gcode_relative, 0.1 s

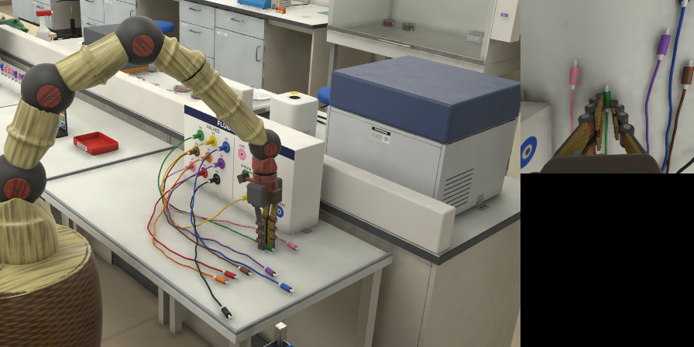R 589 -253 20, 2 -5 -100, -99 -13 -1, 12. Base. Camera -499 -1369 889, 63 67 -39, 74 -67 4

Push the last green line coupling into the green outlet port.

G91 G1 X0.0 Y0.0 Z0.0 A0.0 B0.0 C0.0 S0.4
